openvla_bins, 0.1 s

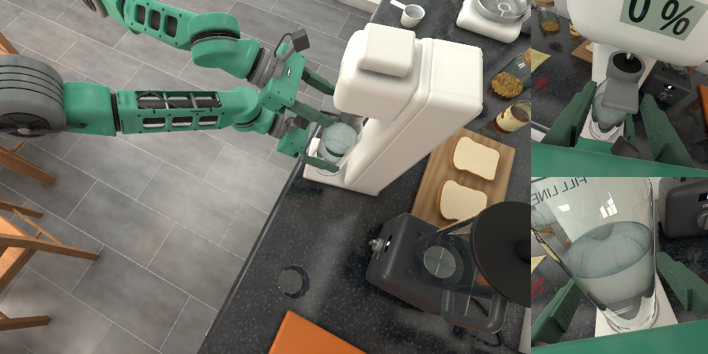R 173 -69 672, 92 34 20, -26 90 -34, 97. L 129 -134 537, 87 37 32, -26 90 -34, 59. Base. Camera 696, 0 -35 -94

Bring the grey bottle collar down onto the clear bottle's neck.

123 126 127 128 128 128 239 123 126 126 128 128 128 237 128 128 128
